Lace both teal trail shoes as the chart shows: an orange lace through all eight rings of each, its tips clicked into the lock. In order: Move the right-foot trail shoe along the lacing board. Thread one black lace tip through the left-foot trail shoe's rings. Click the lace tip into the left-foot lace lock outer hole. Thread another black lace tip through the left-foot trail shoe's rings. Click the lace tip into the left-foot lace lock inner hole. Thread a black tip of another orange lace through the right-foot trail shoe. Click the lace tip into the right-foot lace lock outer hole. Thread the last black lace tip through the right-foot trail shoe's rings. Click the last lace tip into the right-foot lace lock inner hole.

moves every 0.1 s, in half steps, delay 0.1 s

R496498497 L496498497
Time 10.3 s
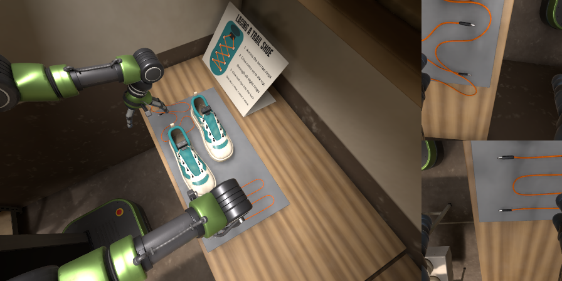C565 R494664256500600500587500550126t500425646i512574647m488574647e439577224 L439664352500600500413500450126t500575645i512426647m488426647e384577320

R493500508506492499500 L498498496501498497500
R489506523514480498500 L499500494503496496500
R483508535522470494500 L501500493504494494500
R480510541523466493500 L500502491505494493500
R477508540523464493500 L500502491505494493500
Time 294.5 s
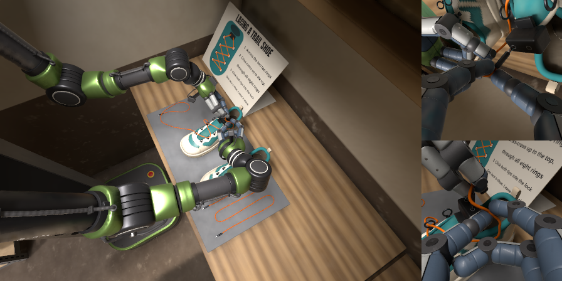C565 R519659340506530595598481500000t500492645i512506645m488479598e453616262 L514653349561555443527553580008t500508645i512494645m488471646e390620353

L497502499
L497502499
hold
hold
hold
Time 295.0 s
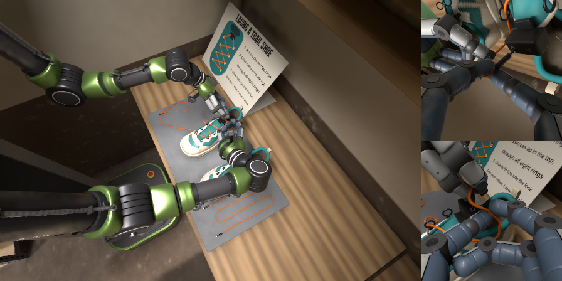C565 R519659340506530595598481500000t500492645i512506645m488479598e453616262 L514653349561555443527553580008t500508645i512494645m488471646e390620353

R496494502 L498496501
R496490502 L498494501
R495486504 L497492504i500502499
R495486504 L498492505
hold
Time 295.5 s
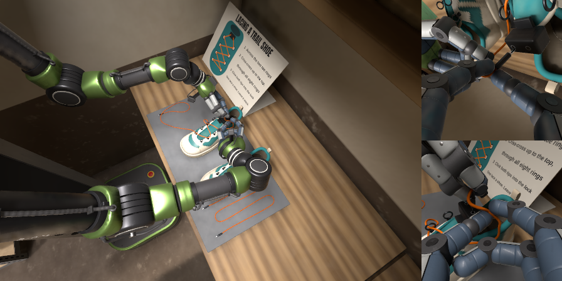C565 R519657340506530595598481500000t500492645i512506645m488479598e452617262 L514653349561555443527553580008t500508645i512494645m488471646e390620353

hold
hold
hold
L498498501492500497500
L496500502485500496500
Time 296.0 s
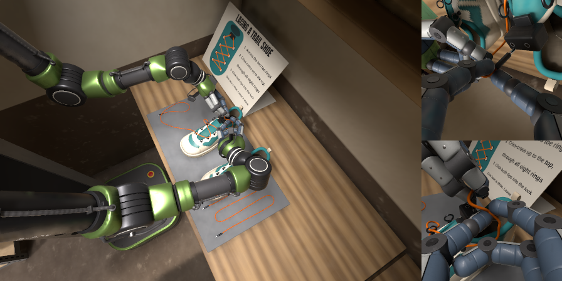C565 R518656341506530595598481500000t500492645i512506645m488479598e452617262 L514652349561555443527553580008t500508645i512494645m488471646e390620353

L496502502479500497500
L496502502479500497500
L496500502483500497500
hold
hold
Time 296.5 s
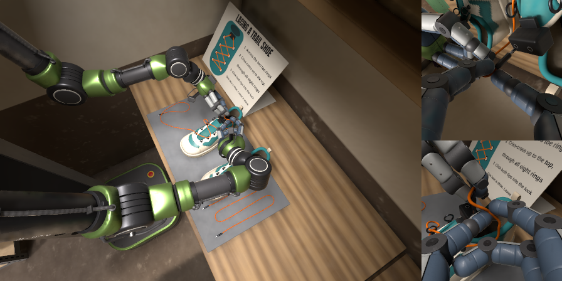C565 R518656341506530595598481500000t500492645i512506645m488479598e452617262 L514653350562545436528563572008t500508645i512494645m488471646e389620354

hold
L497500499
L497502499
hold
hold
hold
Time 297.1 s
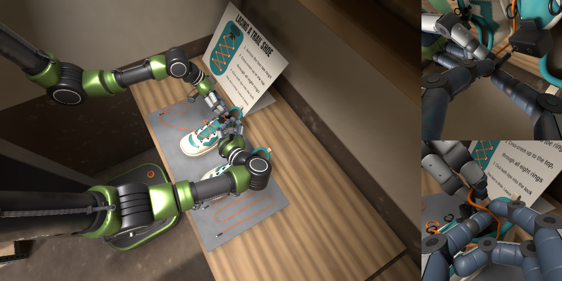C565 R518656341506530595598481500000t500492645i512506645m488479598e452617262 L514653350562545436528563572008t500508645i512494645m488471646e389620354

L499500498
L499502498
L499504498
L497504499
hold
hold
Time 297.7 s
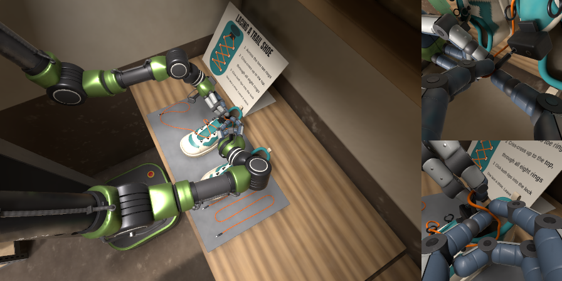C565 R518656341506530595598481500000t500492645i512506645m488479598e452617262 L514654349562545436529563572008t500508645i512494645m488471646e389620354

Li500503499
Li500504498
Li500506497
L497500499502500499500
R497500499 L497500499512500492500i500506497
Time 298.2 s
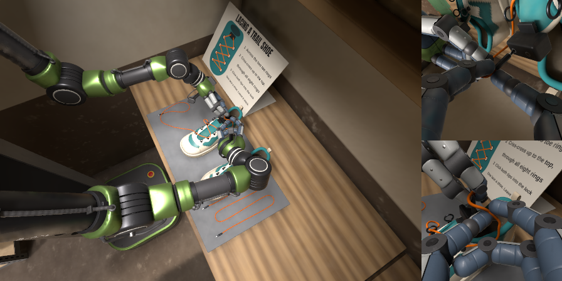C565 R518656341506530595598481500000t500492645i512506645m488479598e452617262 L514654349562545436528563572008t500508645i512495644m488471646e389620354

R497502499 L496500497522498485500
R497504499 L494500496529498477500i500505498
R496504497 L493500495533498475500
R499504498 L494500496534498475500i500504499
R499504498 L495500494533498475500
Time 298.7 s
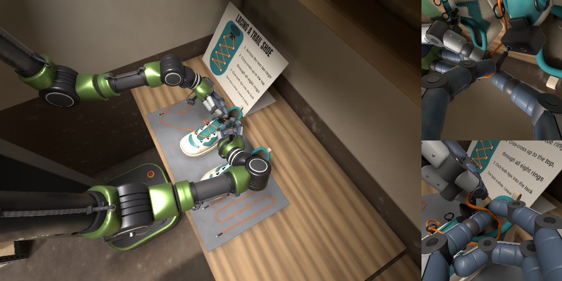C565 R518657340506530595598481500000t500492645i512506645m488479598e452617262 L513654349568547444535546582008t500508645i512495644m488471646e384621353

R499504498 L495500494532498474500
R497504499 L495500494530498475500t500498500
L496502495523498482500
Lt500497500
hold
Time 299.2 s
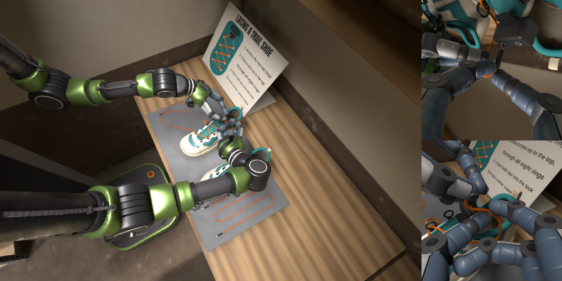C565 R518658340506530595598481500000t500492645i512506645m488479598e452617262 L513654348577546455539522590007t500508645i512495645m488471646e377622351

Lt500497499i500505498
Lt500498498i500505497
Lt500499498
R497500499 L496502500506500495500t500500498
R497502499 L495502498516500488500i500505498
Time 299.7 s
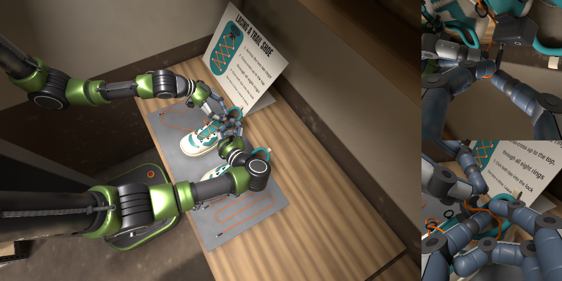C565 R518658340506530595598481500000t500492645i512506645m488479598e452617262 L513654349577546456539521590008t500508644i512496644m488471646e377622351

R499504498 L494502496525498479500
R499504498 L494502496531498476500t500498500i500504499
R499504498 L495504494532498474500t500497501i500503500
R497504499 L495504494533498475500
R498506501 L495504494532498474500i500503500
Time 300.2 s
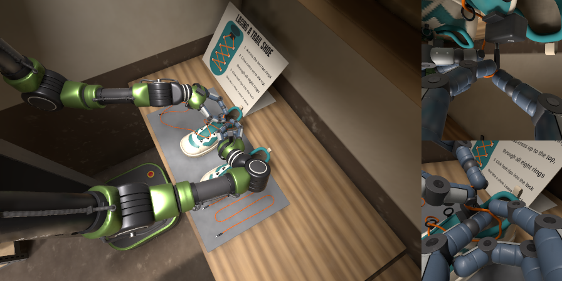C565 R518660340506530595598481500000t500492645i512506645m488479598e453616262 L512654348585541466539495592008t500509646i512496645m488471646e372622350

R498506501 L496504495533498475500t500496499i500503499
L495504494525500479500t500495498i500503498
L496502495515500486500t500495497i500502498
Lt500496497i500501498
R499498498 Lt500497498i500502498
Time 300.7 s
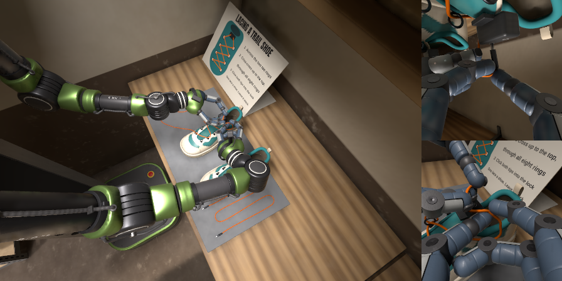C565 R518661340506530595598481500000t500492645i512506645m488479598e453616262 L512655347590535473536476590008t500507645i512494645m488471646e371622350

Lt500497498i500504498
Lt500498498i500504499
Lt500498499i500503500
hold
L498502501t500499500i500503500
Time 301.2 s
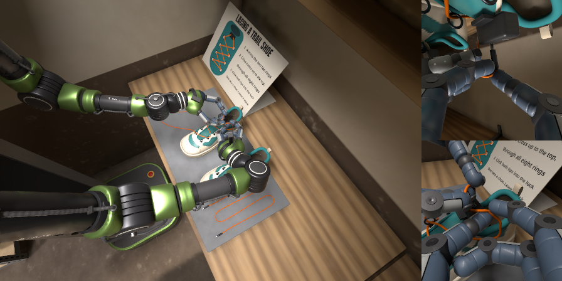C565 R518660340506530595598481500000t500492645i512506645m488479598e453616262 L512655347590535473536476590008t500508644i512494645m488471646e371622350

L498504501t500499500
L498506501
L499506498t500498500i500504499
L499506498t500497500
Lt500495499i500505498
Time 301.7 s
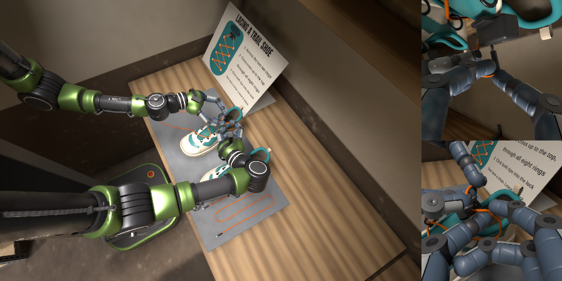C565 R518660340506530595598481500000t500492645i512506645m488479598e453616262 L512655347590534473536475590009t500509645i512495645m488471646e371622350

Lt500494498
Lt500493497i500503498
hold
hold
hold
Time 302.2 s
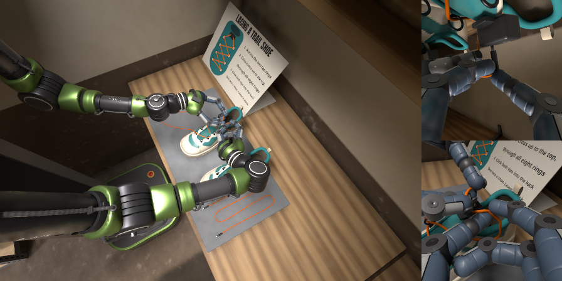C565 R518660340506530595598481500000t500492645i512506645m488479598e453616262 L512655347590534473536475590007t500507645i512494645m488471646e371622350

L496506502
L496508502
L496510502
L498510501501500502500
R498500501 Lt500501500i500502499
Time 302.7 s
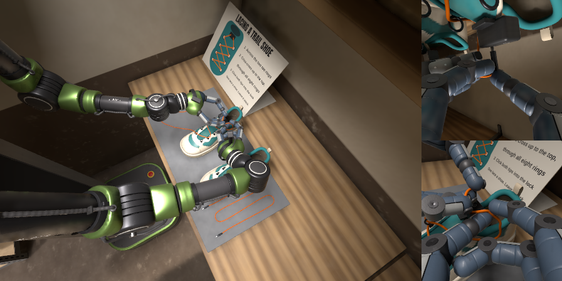C565 R518660340506530595598481500000t500492645i512506645m488479598e453616262 L512655347590534473536475590007t500507645i512494645m488471646e371622350

Lt500502500i500503499
Lt500502500i500504499
Lt500499499i500505499
Lt500497499
L496506500t500494498
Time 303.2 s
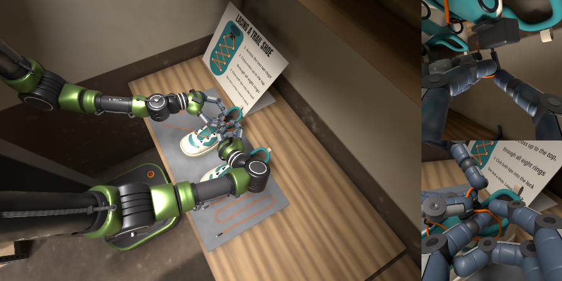C565 R518661340506530595598481500000t500492645i512506645m488479598e453616262 L512656347590535473536475590010t500510645i512496645m488471646e371622350

L496508500
L496510500
L497512499
L497514499
Lt500497499i500499499
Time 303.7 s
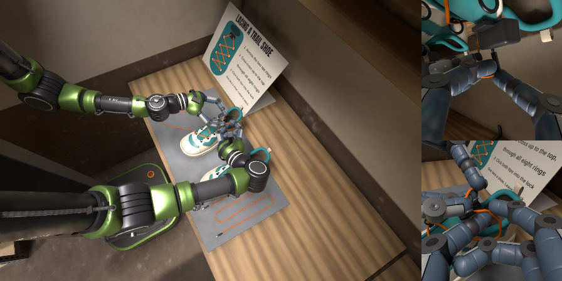C565 R518661340506530595598481500000t500492645i512506645m488479598e453616262 L512656347590534473536475590009t500510645i512496645m488471646e371622350

Li500498499
Li500497499
Li500499500
Li500501500
Li500502500
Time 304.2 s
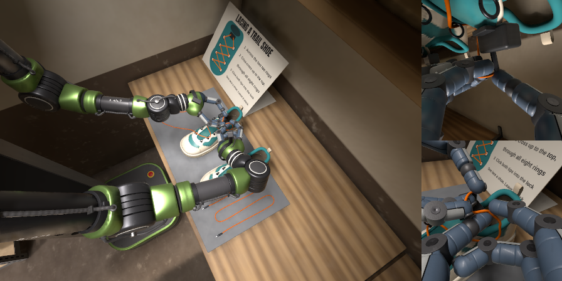C565 R518661340506530595598481500000t500492645i512506645m488479598e453616262 L512657347590535473536475590009t500509645i512493644m488471646e371622350

L496504500i500503500
L496500502
L498498501i500503500
L498494501
L497492499i500504499
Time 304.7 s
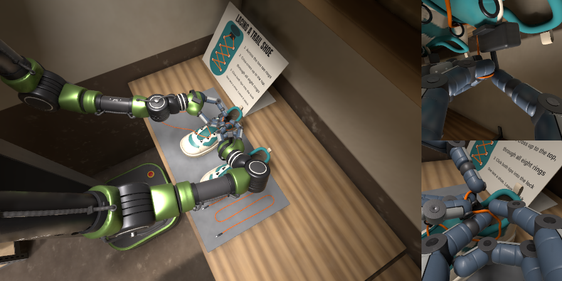C565 R518661340506530595598481500000t500492645i512506645m488479598e453616262 L512656347590535473536475590009t500508645i512494645m488471646e371622350

L497490499i500505498
Li500506497
hold
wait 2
Lt500503500i500497499m500495500
hold
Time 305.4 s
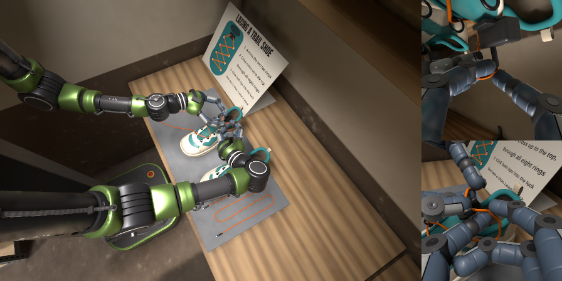C565 R518661340506530595598481500000t500492645i512506645m488479598e453616262 L512655347590535473536475590009t500509645i512495645m488471646e371622350

hold
Lt500502501i500496501
Li500494502
Li500494502
Li500494501
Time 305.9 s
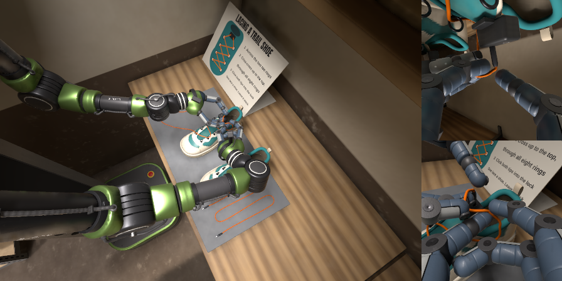C565 R518661340506530595598481500000t500492645i512506645m488479598e453616262 L512655347590535473536475590018t500512646i512489645m488466646e371622350

Li500495501
Li500496501
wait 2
Rt500497501i500503500
hold
Ri500503500
Rt500499500i500504500
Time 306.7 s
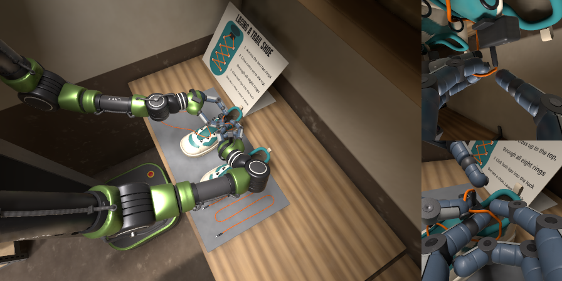C565 R518661340506530595598481500000t500490646i512507645m488479598e453616262 L512655347590535473536475590021t500513646i512483647m488466646e371622350

Ri500504501
Ri500505501
Ri500505501
Ri500504501
Ri500505501
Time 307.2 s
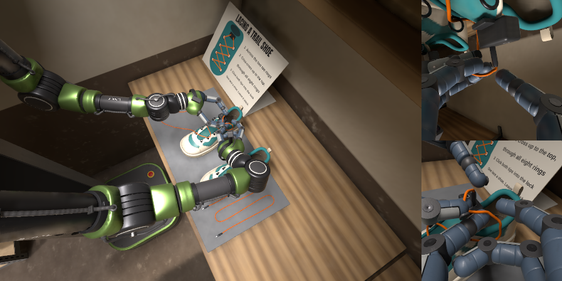C565 R518661340506530595598481500000t500489646i512514646m488479598e453616262 L512655347590535473536475590021t500513646i512483647m488466646e371622350

hold
hold
R497494495i500501500 L492496502
R497492490 L487492504
R496490487 L480490505
R496490487 L480488505
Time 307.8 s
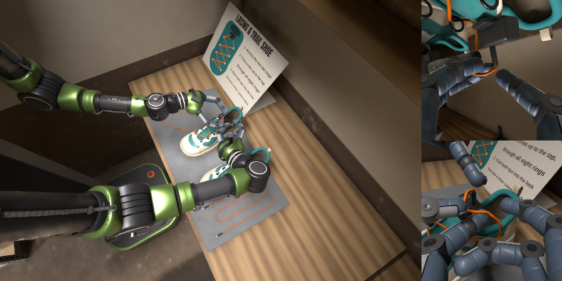C565 R519660339506530595598481500000t500489646i512518647m488479598e453617262 L511655348590535473536475590021t500513646i512483647m488466646e370622350

R496488487 L477488507
R498488486 L473484509
R496486482499502498500 L469484508
R497482479 L467478509
R496478478 L463476511
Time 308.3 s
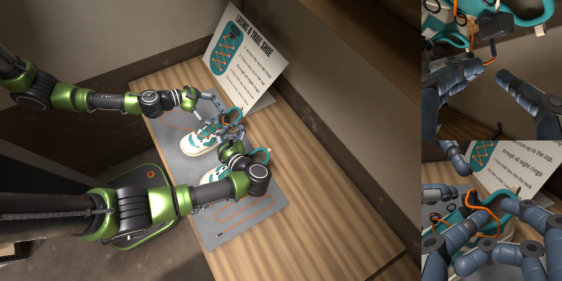C565 R518658336506530595598481500000t500489646i512518647m488479598e451617261 L506652349590535473536475590021t500513646i512483647m488466646e365622350

R496476478501502497500 L460468513
R496476478 L457464512
R496478478 L457460512
R497484484500502500500 L469472508
L482484504
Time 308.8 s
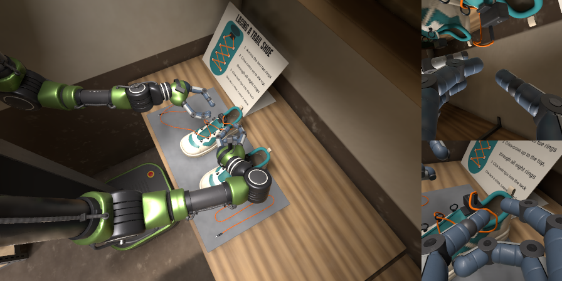C565 R518653331508530595598479498000t500489646i512518647m488479598e447619258 L497645352590535473536475590021t500513646i512483647m488466646e354621350

hold
hold
hold
hold
hold
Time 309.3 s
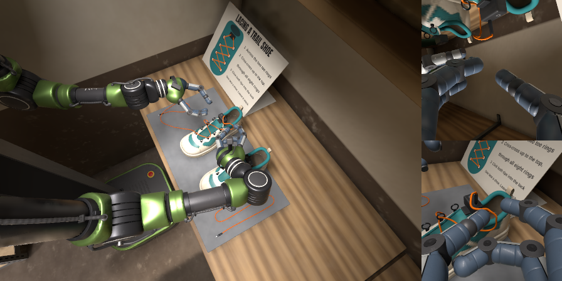C565 R518653330509530595598480497000t500489646i512518647m488479598e447619258 L496644352590535473536475590021t500513646i512483647m488466646e354621350

Lt500503501i500497501m500498501
Lt500518505i500483504m500488503
Lt500540505i500468504m500477503
Lt500553500i500453500m500466500
Lt500543496i500462497m500475498
Lt500527494i500474496m500482497
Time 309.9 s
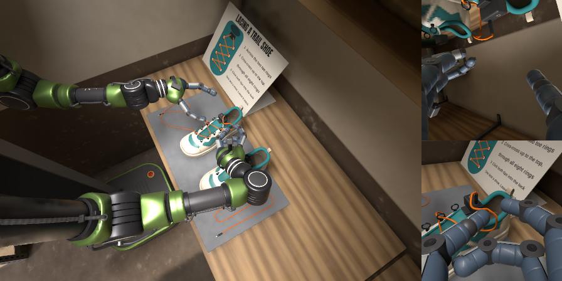C565 R518653330509530595598480497000t500489646i512518647m488479598e447619258 L496644352590535473536475590098t500557651i512445651m488438650e354621350

Li500487497
Li500494498
hold
L487506502504500505500t500492499i500508499m500508499
R498498501502502499500 L470518508512498512500t500488500i500511500m500512500
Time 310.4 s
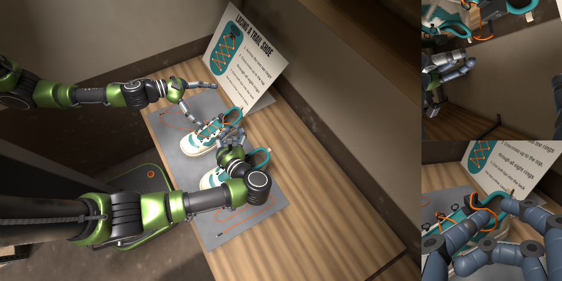C565 R518653330509530595598480497000t500489646i512518647m488479598e447619258 L496644352590536473536475590126t500573646i512429647m488428647e353621350

L452528512518498520500i500511499m500511499
L444534513521498525500t500490499i500511499m500511499
R498498501 L443534514522500527500t500490500i500511500m500511500
R498500501501502497500 L443534514523500529500t500489500i500512500m500512500
L444534513521502530500t500488500i500513500m500512500
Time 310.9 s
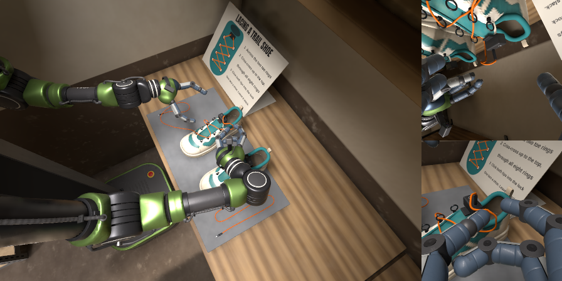C565 R518653331510529595598479496000t500489646i512518647m488479598e446619258 L486651355583552480540469586094t500557646i512446647m488445647e348620350

L446534513521502530500t500489499i500512496m500512496
R498500501500502500500 L446534513518504529500t500489494i500512490m500512491
L447534514518504529500t500488488i500513485m500514485
R498500501502502499500 L447532514517506530500t500488485i500511488m500511488
R498498501502502499500 L449532514517506532500t500489489i500510493m500510493
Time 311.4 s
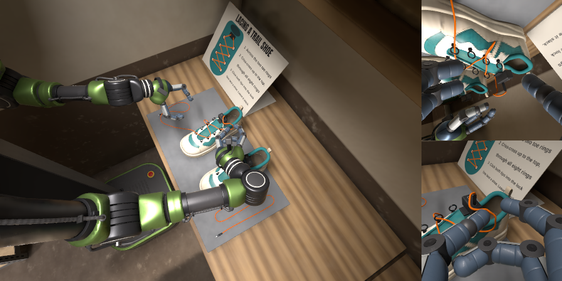C565 R518653331511529595598479495000t500489646i512518647m488479598e446619258 L475659358569571487549467581054t500538638i512467635m488467635e342618350

L449532514517508532500t500489495i500510498m500510498
R498498501500502500500 L451532513517510530500t500490498i500506499m500506499
R498500501501502497500 L451532513515510531500t500494499i500505499m500506499
L451532513515510531500t500498499i500501500m500502499
R497500499502502499500 L451532513513512532500t500496498i500504499m500505499
